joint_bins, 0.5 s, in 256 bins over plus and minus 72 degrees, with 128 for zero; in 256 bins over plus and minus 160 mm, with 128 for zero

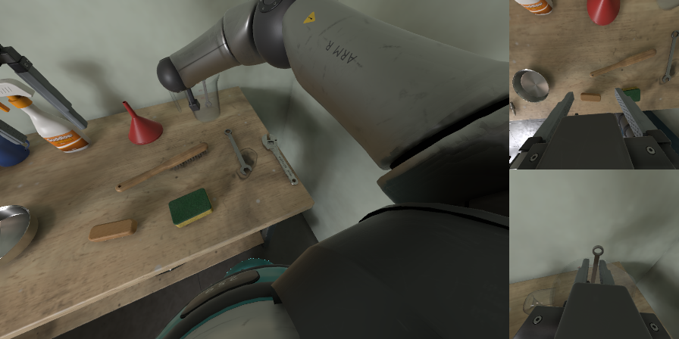R joints 96 3 -128 59 -140 60 -70, 691 -85 145, 86 -32 -40, -35 -94 0, 19. L joints 108 51 -90 98 -77 102 -132, 409 211 234, 0 0 -100, 0 -100 0, 80. Torso joints 277. Camera 75 -27 434, 51 -21 -83, -39 -92 0

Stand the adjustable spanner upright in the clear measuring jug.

135 132 129 147 128 141 135 65 128 131 128 127 127 129 125 255 128
